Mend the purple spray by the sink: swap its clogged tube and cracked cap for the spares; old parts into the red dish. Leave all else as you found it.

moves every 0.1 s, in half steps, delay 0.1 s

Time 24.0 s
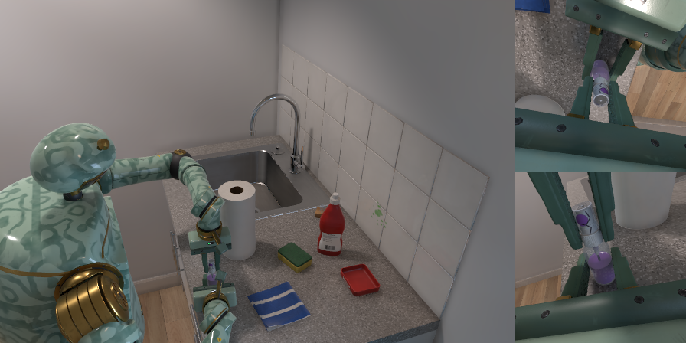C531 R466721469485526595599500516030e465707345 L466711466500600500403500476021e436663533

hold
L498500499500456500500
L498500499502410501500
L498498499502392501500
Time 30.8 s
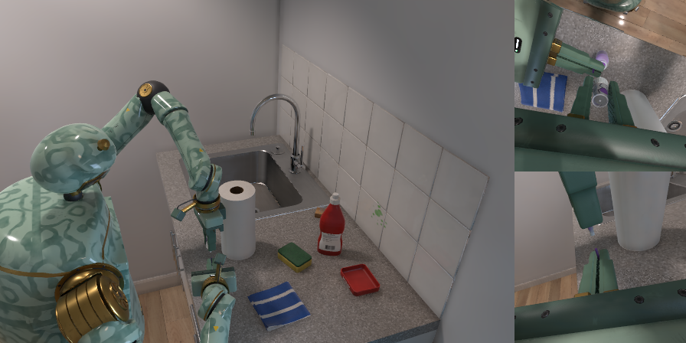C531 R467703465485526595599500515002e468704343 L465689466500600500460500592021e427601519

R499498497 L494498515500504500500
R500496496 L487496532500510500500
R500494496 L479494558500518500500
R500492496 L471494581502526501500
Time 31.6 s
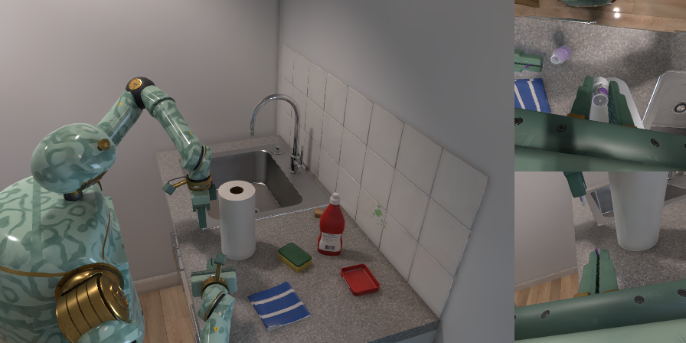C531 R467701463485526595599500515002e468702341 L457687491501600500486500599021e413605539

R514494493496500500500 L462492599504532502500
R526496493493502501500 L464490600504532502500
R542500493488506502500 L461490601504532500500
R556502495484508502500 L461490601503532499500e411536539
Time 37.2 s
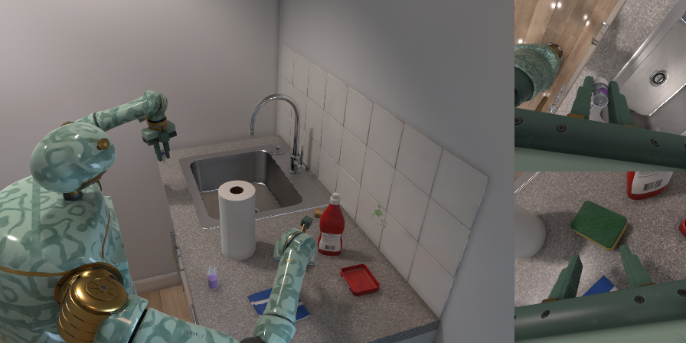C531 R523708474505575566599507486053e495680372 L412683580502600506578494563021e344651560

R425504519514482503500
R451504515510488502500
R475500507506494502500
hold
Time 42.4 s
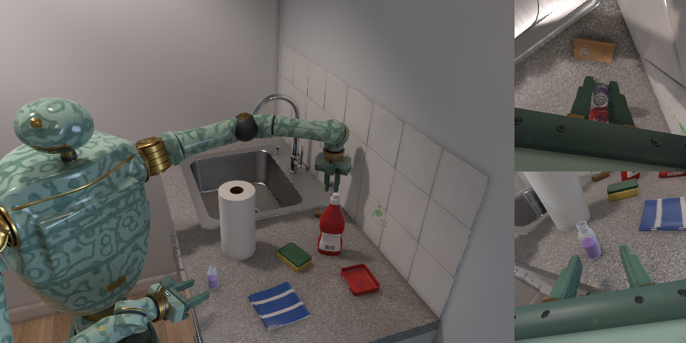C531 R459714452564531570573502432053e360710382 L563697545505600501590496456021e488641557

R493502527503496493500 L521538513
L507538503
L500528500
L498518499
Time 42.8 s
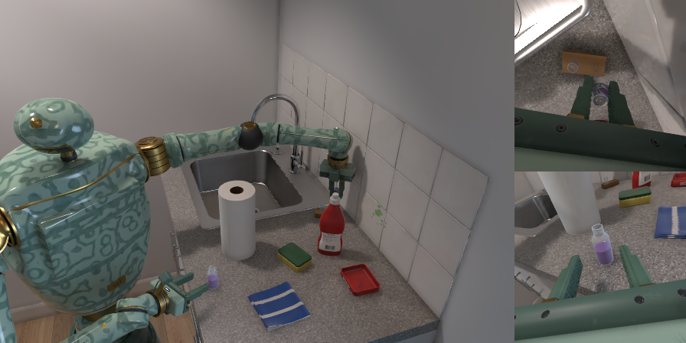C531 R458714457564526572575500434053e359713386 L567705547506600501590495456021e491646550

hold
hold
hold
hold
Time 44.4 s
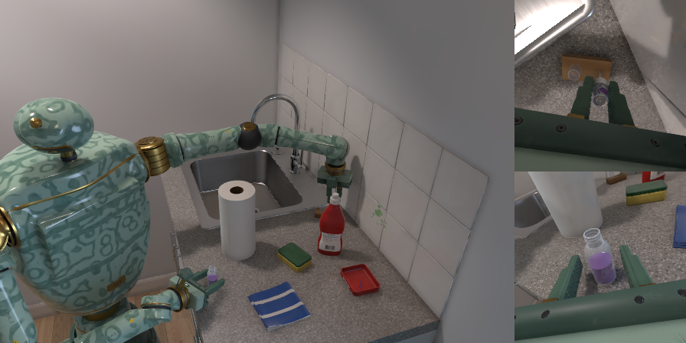C531 R468721467560526575578500437053e370714395 L566711548506600501590495456021e490647552

L500508500
L498506499
hold
hold
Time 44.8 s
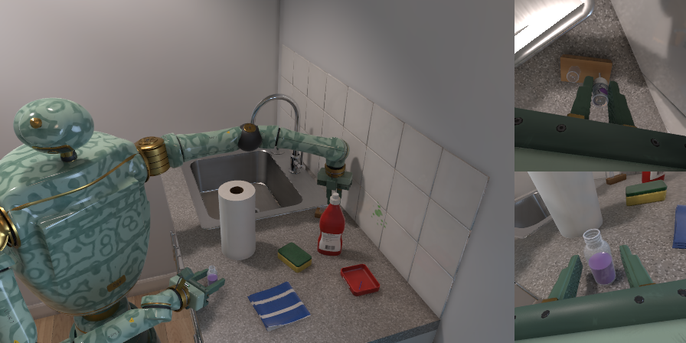C531 R468721467560526575578500437053e370714395 L566713548506600501590495456021e491648552

hold
L499502502
L499504502
L500508500
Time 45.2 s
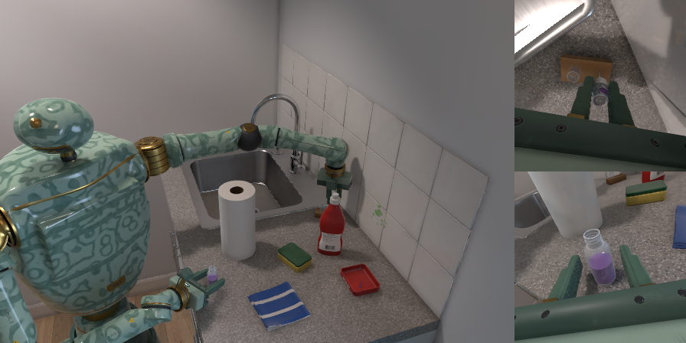C531 R468721467560526575578500437053e370714395 L566713548506600501590495456021e491648552

L500512500
L500514500
R502502501500500500460 L499514502
R502502501500500500460
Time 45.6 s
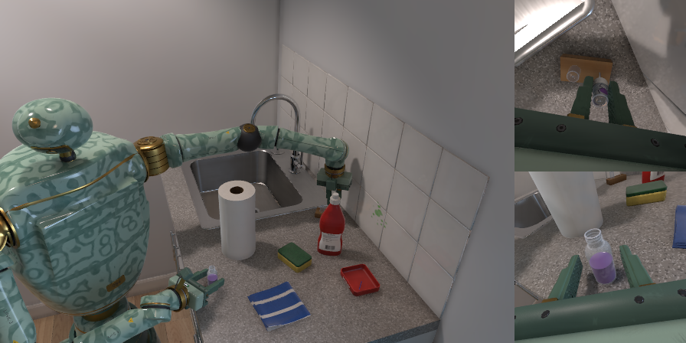C531 R467721467560526575578500437053e370714395 L566713547507600501590494456021e491648551

R502500501500500500460
R502500501500500500470
hold
L501508503
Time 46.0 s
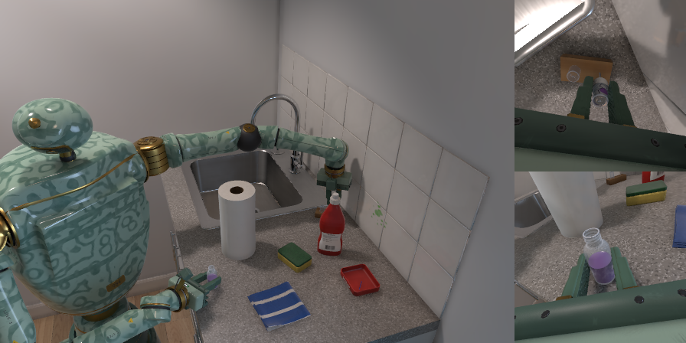C531 R467721467561526575578500437030e370714395 L566713548507600501590494456021e491648551

L501502503
L500488500
L498470499
L498458499
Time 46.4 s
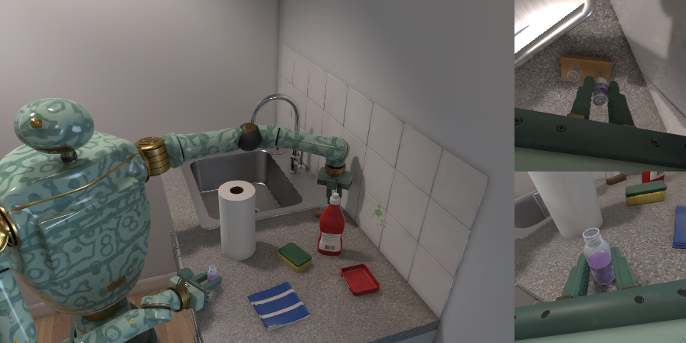C531 R468721467560526575578500437030e370714395 L566711548506600501590495456021e490648552

L497456501
L500464500
L500474500
L500486500
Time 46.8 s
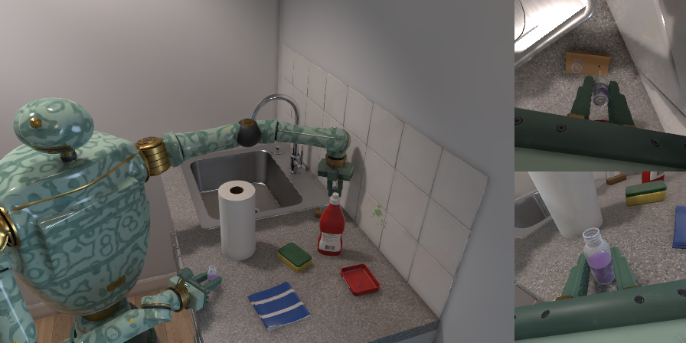C531 R468721467561526575578500437030e370714395 L566703548506600501590495456021e490644553

hold
hold
L498500499
hold
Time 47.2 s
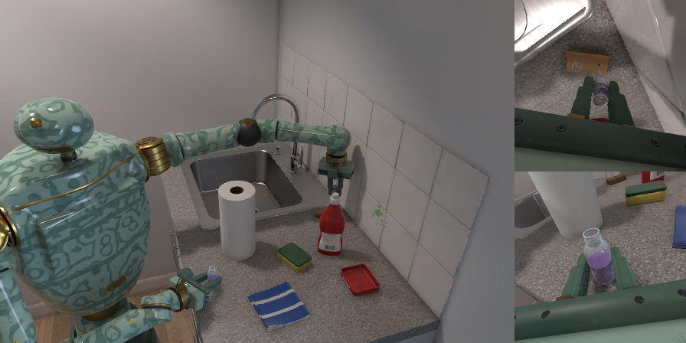C531 R468721467560526575578500437030e370714395 L566702548506600501590495456021e490644552

hold
L492494488500494500500
L481488473499488502500
L466478452497480503500
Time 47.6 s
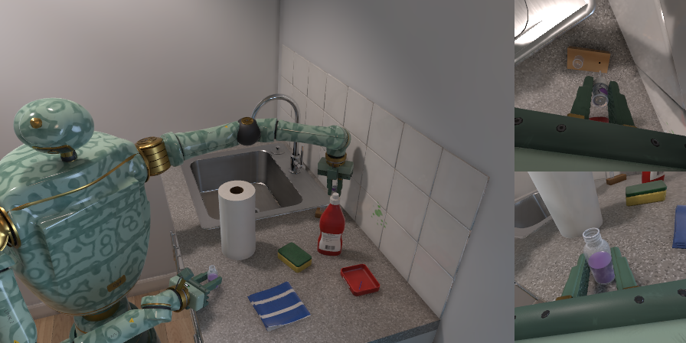C531 R468721467560526575578500437030e370714395 L565701546506600501591495459021e489644554

Re500500500 L453470434497472503500e481478531
L447466423497466503500
L442464418498464506500
L442464418497464507500
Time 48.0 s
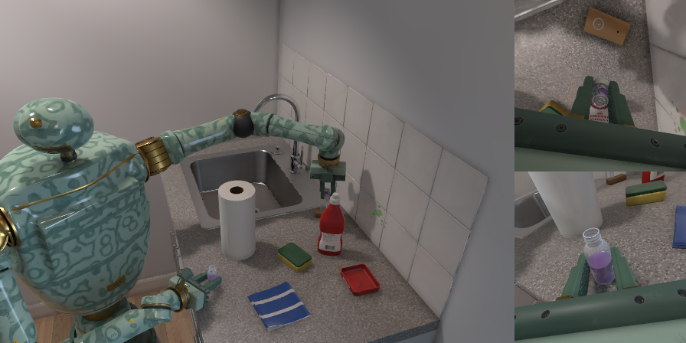C531 R468721467560526575578500437030e370714395 L555695532506600501598494480021e486640560

L443462417498464506500
L443462417498464506500
L443462417498464506500
L443462417498462506500
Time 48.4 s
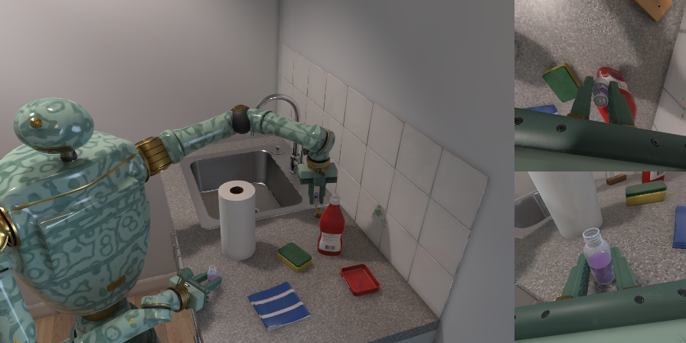C531 R468721467561526575578500437030e370714395 L543687515503600501600496507021e485636561

L443462417498462506500
L440466420500464506500
L436472422500466504500
L427486434498466504500e504488484
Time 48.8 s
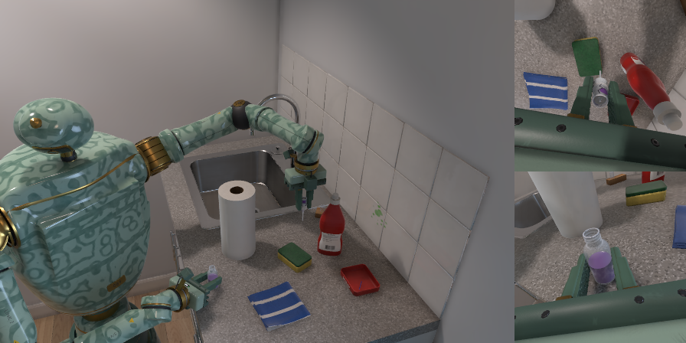C531 R468721467561526575578500437030e370714395 L531680497501600501594499534021e486630556

L417500443498466504500
L409514452498468504500
L405518457499468502500
L404520459501468503500
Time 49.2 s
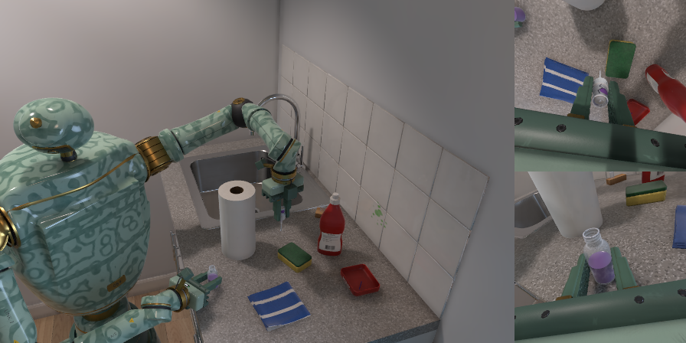C531 R468721467560526575578500437030e370714395 L513681486501600500583499556021e486627554

L404520459501468503500
L403520457501468503500
L403522458499468502500
L403522458499468502500
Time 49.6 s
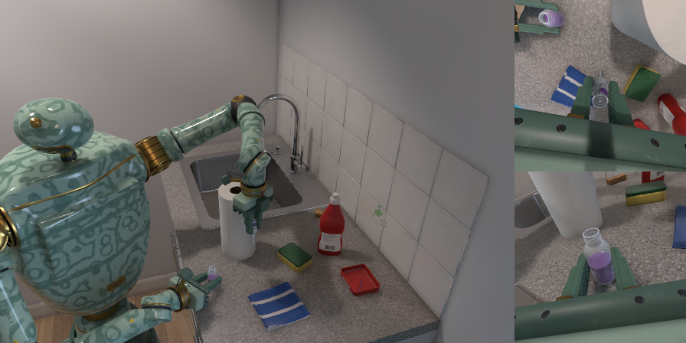C531 R468721467561526575578500437030e370714395 L493685477501600501567499574021e487624550

L404520459498468504500
L409520459498470504500
L415518464499472502500
L434514471501478503500
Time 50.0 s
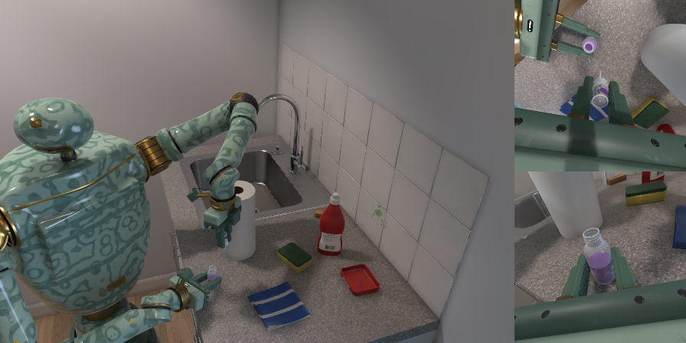C531 R468721467561526575578500437030e370714395 L473690469501600500549500587021e487618539

L456508480499486502500
L478504491499494502500
hold
hold
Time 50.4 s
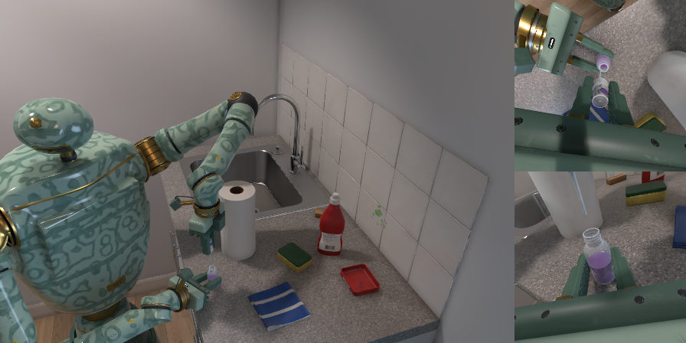C531 R468721467560526575578500437030e370714395 L465692465500600500541500591021e487614531

L500500500
hold
hold
L501502503
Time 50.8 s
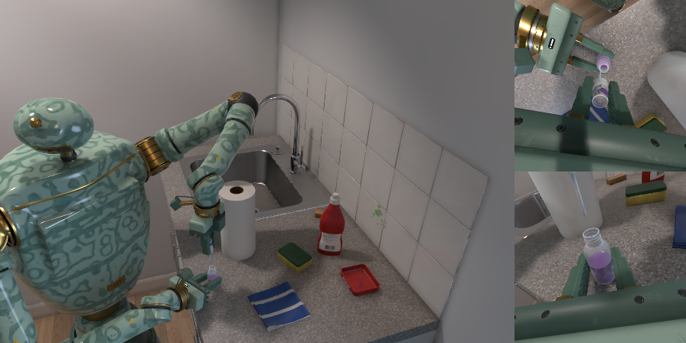C531 R468721467560526575578500437030e370714395 L465692465500600500541500591021e487614531

L504506506
L505516509
L503526508
L500536504
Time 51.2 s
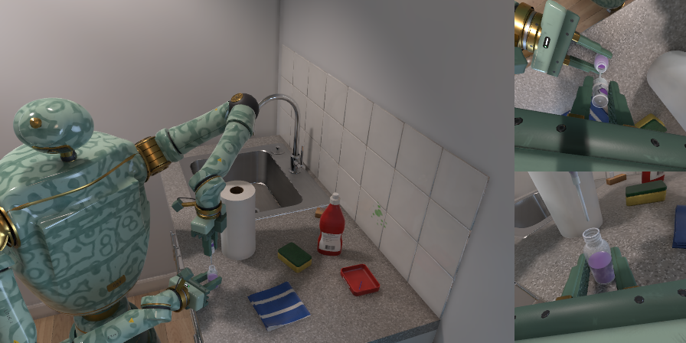C531 R468721467560526575578500437030e370714395 L466695466500600500541500591021e488615532

L500542500
L500538500
L500530500
L499518502
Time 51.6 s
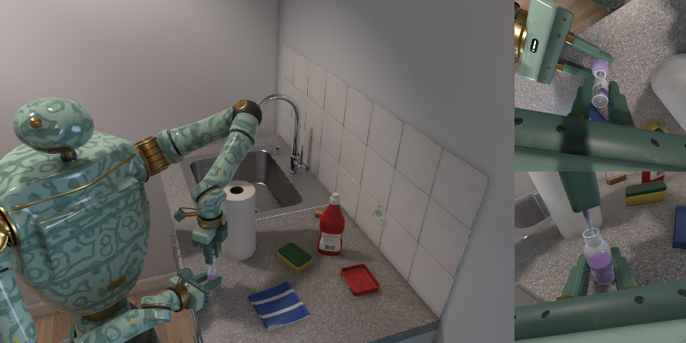C531 R468721467560526575578500437030e370714395 L466703467500600500541500591021e490620530

L500510500
L500504500
hold
hold
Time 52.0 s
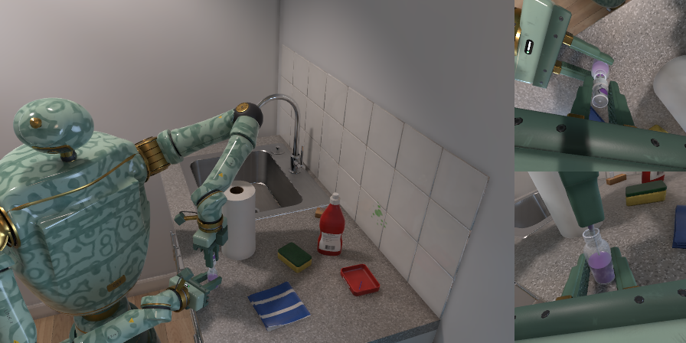C531 R468721467560526575578500437030e370714395 L466705467500600500541500591021e491621529

hold
hold
L498504499
L498510499
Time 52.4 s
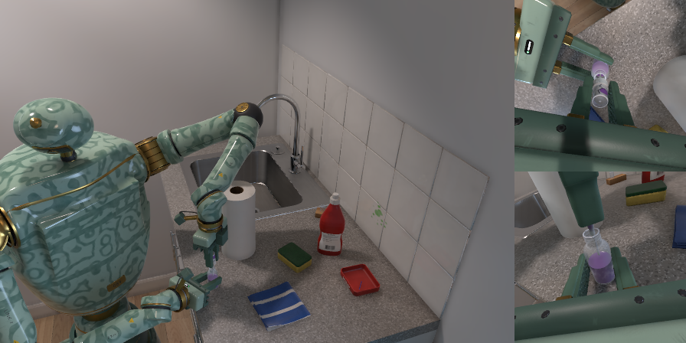C531 R468721467560526575578500437030e370714395 L466705467500600500541500591021e491621529

L497512501
L497512501
L499512502
L500508500
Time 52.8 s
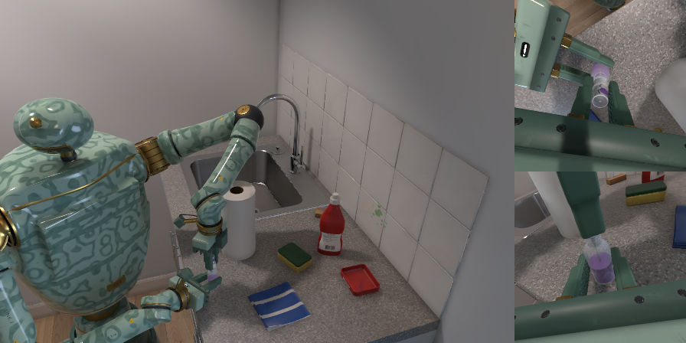C531 R468721467560526575578500437030e370714395 L466708467500600500541500591021e491622528

L500504500e504512502
L500502500e505516504
Le503510503
L499500502
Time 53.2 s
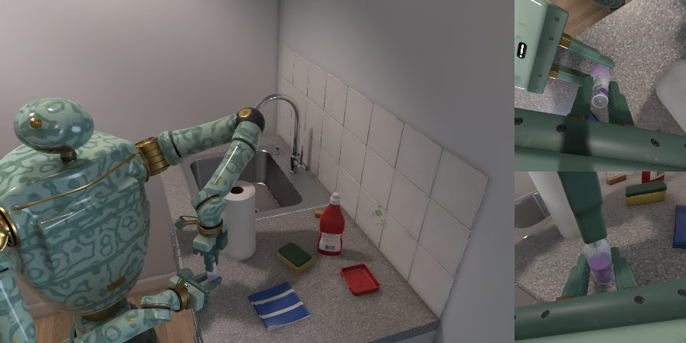C531 R468721467561526575578500437030e370714395 L466709467500600500541500591021e492625528

L497500501
L498500499
hold
L501500498
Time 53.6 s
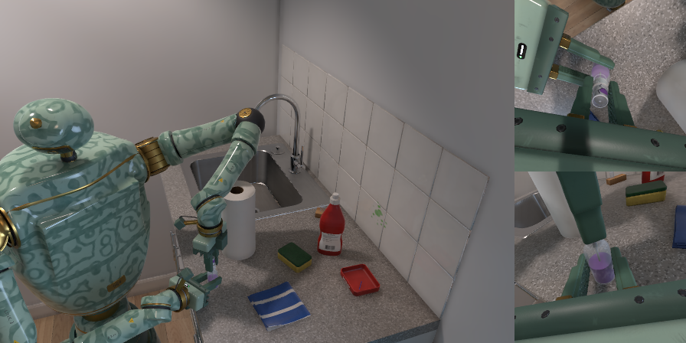C531 R468721467561526575578500437030e370714395 L466709467500600500541500591021e492625528

hold
L502500501
L502502501
L499504502
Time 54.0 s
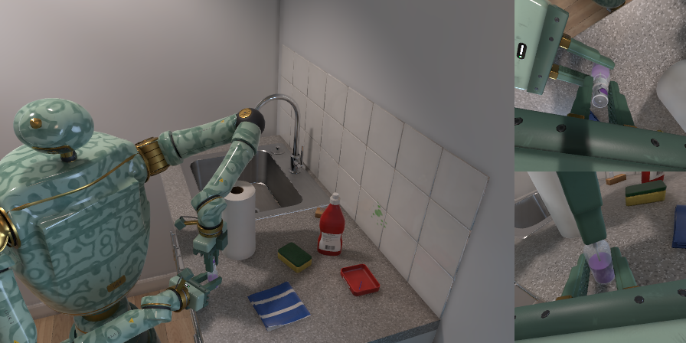C531 R468721467561526575578501437030e370714395 L466709467499600500541500591021e492625528

L500506500
L500506500
hold
hold
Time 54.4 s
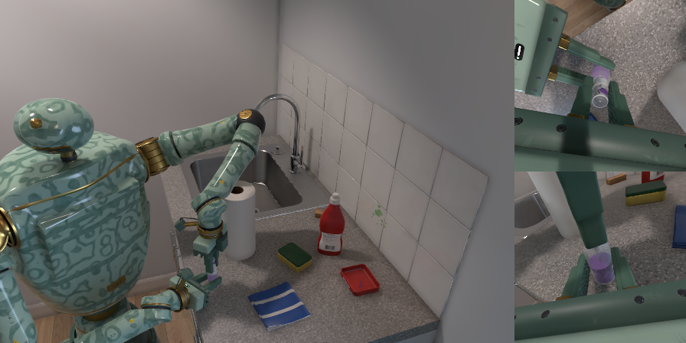C531 R468721467561526575578501437030e370714395 L466710467499600500541500591021e492626528

hold
L500500500
L500502500
L500504500
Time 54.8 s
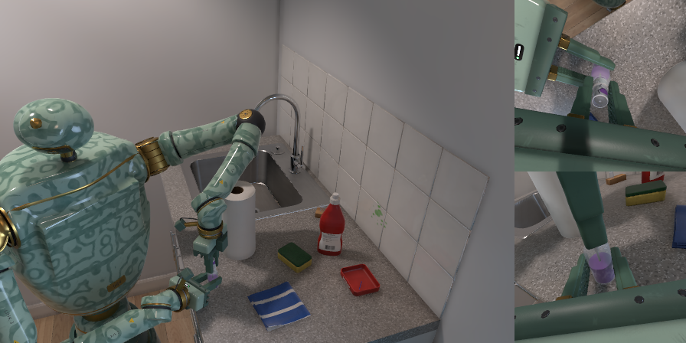C531 R468721467561526575578501437030e370714395 L466710467499600500541500591021e492626528

L500504500501506498500
L500502500500544500500
L500502500498586499500
L500502500498606499500
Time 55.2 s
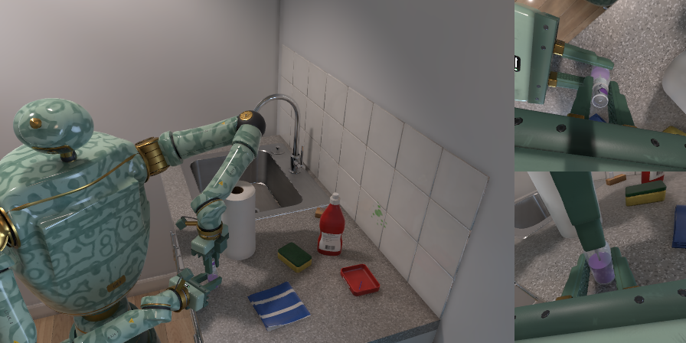C531 R468721467561526575578501437030e370714395 L466711467500600500560500580021e493627528

L500502500498610499500
L502502501498610499500
L502502501498610499500
L500502500497610501500
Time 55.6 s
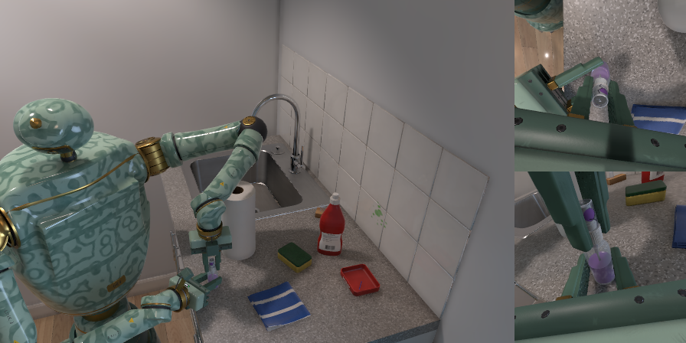C531 R468721467561526575578500437030e370714395 L466711467500600500599500512021e494632529

L500502500497610501500
L500502500498612499500
L500502500498612499500
L499502502497610501500
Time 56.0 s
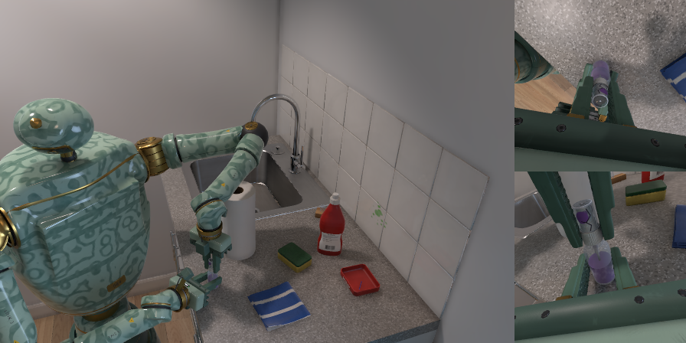C531 R468721467561526575578501437030e370714395 L466711466501600500576500436021e495637530

L499502502499610502500
L499502502499610502500
L500504500499610502500
L499502502497610501500
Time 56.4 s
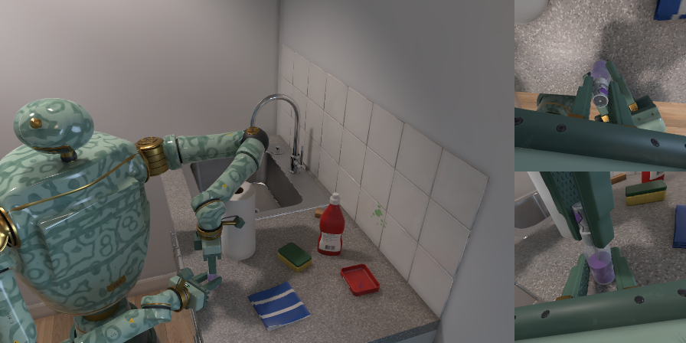C531 R468721467560526575578501437030e370714395 L466711466500600500506500400021e495642532

L499502502497610501500e500518506
L501502503499612502500
L499504502500610500500
L499504502500610500500
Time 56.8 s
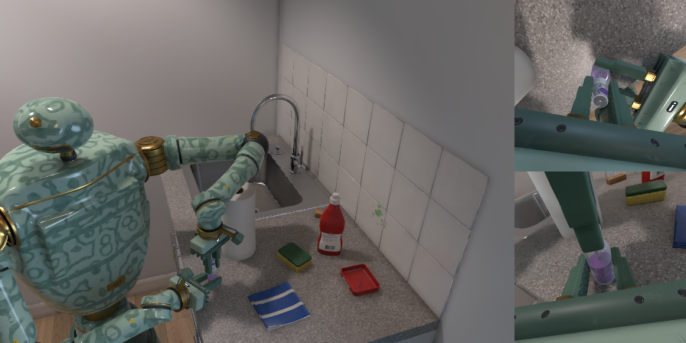C531 R468721467560526575578501437030e370714395 L466711466500600500431500428021e495646532

L501502503499610502500
L501502503499610502500
L501504503500602500511
L499504502500564500500
